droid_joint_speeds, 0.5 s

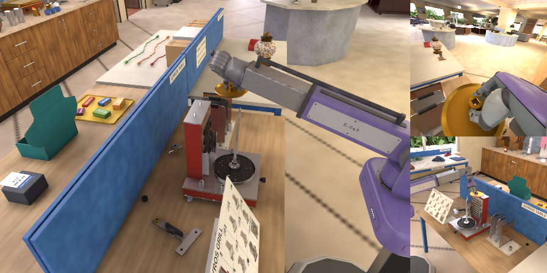R joints 16 102 192 -47 -102 128, 656 -339 481, 29 -40 -87, -81 -59 0, 23, tips 15 27 122, 24 65 123, 6 64 123, -8 28 65, -17 31 57. Torso joints 707. Base. Camera 512 760 1021, 19 -79 -59, -97 -23 -1

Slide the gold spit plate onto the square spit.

[0.00, 0.00, -0.001, 0.00, 0.00, 0.00, 0.92, 0.000, 0.000, 0.000, 0.000, 0.000, 0.000, 0.000, 0.000, 0.000, 0.000, 0.000, 0.000, 0.000, 0.000, 0.000, 0.000, -0.050, 0.000, 0.000]
